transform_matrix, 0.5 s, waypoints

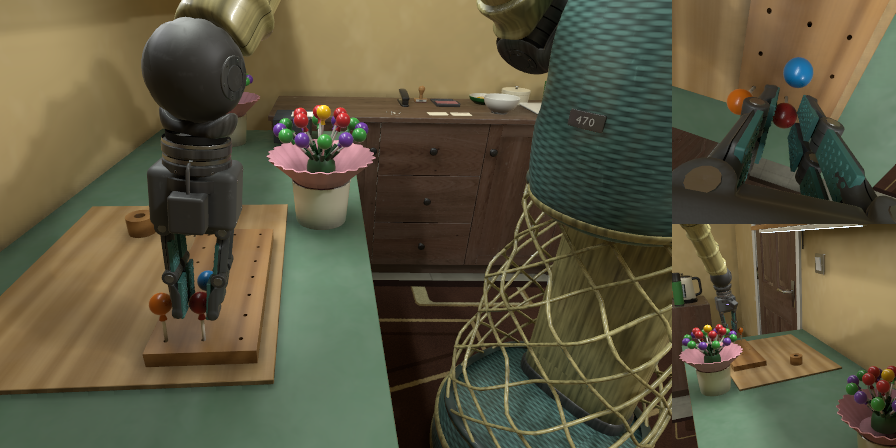R 849 -7 94, 11 1 -99, -88 46 -10, 22. Camera 917 392 380, -46 -76 -46, -86 51 2
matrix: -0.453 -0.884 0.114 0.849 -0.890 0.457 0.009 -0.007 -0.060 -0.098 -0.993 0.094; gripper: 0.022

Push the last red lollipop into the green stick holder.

matrix: -0.451 -0.886 0.109 0.847 -0.891 0.454 0.001 -0.008 -0.051 -0.097 -0.994 0.110; gripper: 0.012
